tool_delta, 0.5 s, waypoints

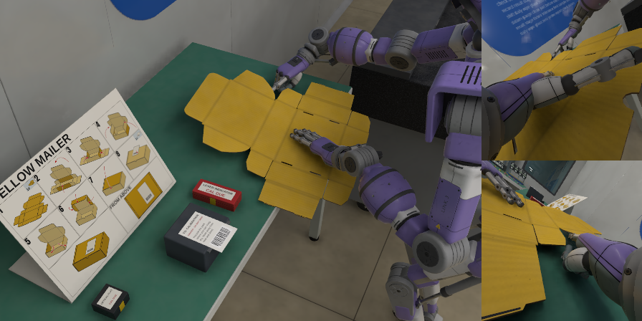R 131 1037 1397, -30 92 -24, -72 -39 -57, 0, tips 27 83 88, 27 142 99, 5 40 64, -10 38 58. L 219 1062 1108, -20 93 30, 52 36 -77, 96, tips 122 -1 31, 27 -144 96, 4 -156 98, -18 -147 95. Base. Camera 1821, 0 69 72, 100 1 0

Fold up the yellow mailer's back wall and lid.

R500500499499500500500t500500500i499504495m500500500r500500500 L493512502476502507500t500500500i500500499m502511513r499505505 B500500500
